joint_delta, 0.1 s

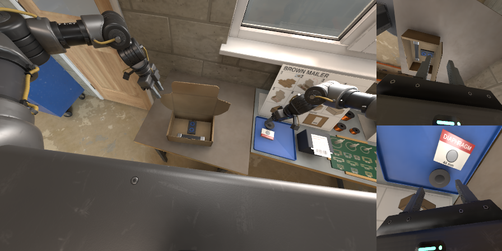R joints 79 48 -114 77 -49 -2 101, 555 -439 57, 14 4 -99, -32 95 0, 75. L joints 92 38 -100 98 -65 9 60, 537 205 230, -1 -31 -95, 100 -2 0, 39. Torso joints 820. Base. Camera 114 8 726, 46 6 -89, 13 -99 0

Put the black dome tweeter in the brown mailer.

R466481502463525502488500 L500500500499500500500500 B500500500
